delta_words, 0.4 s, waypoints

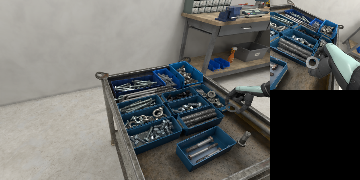R 448 470 510, -31 95 -9, -39 -4 92, 30, tips 15 14 124, 15 74 125, 7 44 66, -10 41 59, -22 41 53. Camera 589, -1 59 81, 100 1 0

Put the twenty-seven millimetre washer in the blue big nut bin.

R left 20 down 3 away 108 tipaway 5 ccw 1 tipright 5 close 15t500507499i501493499m500500500r500500501l500500500
